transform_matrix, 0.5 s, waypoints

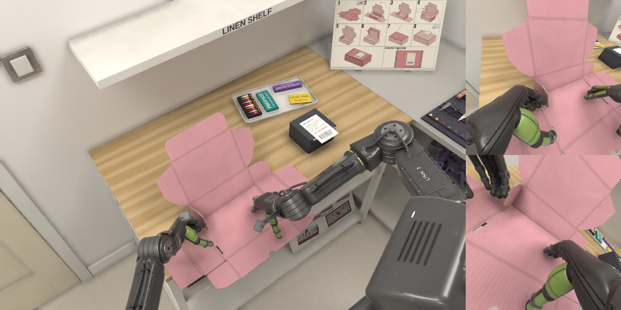R 478 -44 800, -4 0 -100, 100 -1 -4, 96, tips 15 -12 123, 21 104 125, 4 106 125, -13 107 122, -28 104 102. L 530 140 843, -26 -61 -75, -96 15 22, 57, tips 15 -11 124, 21 -82 125, 4 -83 125, -13 -83 122, -28 -86 109. Base. Camera 3 340 1846, 55 -33 -77, -57 -82 -6
right matrix: 0.008 0.999 -0.043 0.478 1.000 -0.008 -0.001 -0.044 -0.002 -0.043 -0.999 0.800; gripper: 0.096; thumb: 0.015 -0.012 0.123; index: 0.021 0.104 0.125; middle: 0.004 0.106 0.125; ring: -0.013 0.107 0.122; little: -0.028 0.104 0.102
left matrix: 0.020 -0.964 -0.263 0.530 -0.780 0.150 -0.607 0.140 0.625 0.218 -0.750 0.843; gripper: 0.057; thumb: 0.015 -0.011 0.124; index: 0.021 -0.082 0.125; middle: 0.004 -0.083 0.125; ring: -0.013 -0.083 0.122; little: -0.028 -0.086 0.109
base: 0.000 0.000 0.000

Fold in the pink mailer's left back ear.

right matrix: 0.009 0.997 -0.071 0.477 1.000 -0.009 -0.003 -0.046 -0.004 -0.071 -0.997 0.791; index: 0.021 0.106 0.124; middle: 0.004 0.111 0.125
left matrix: -0.047 -0.955 -0.291 0.548 -0.826 0.201 -0.527 0.109 0.562 0.216 -0.799 0.845; index: 0.021 -0.081 0.125; ring: -0.012 -0.083 0.122
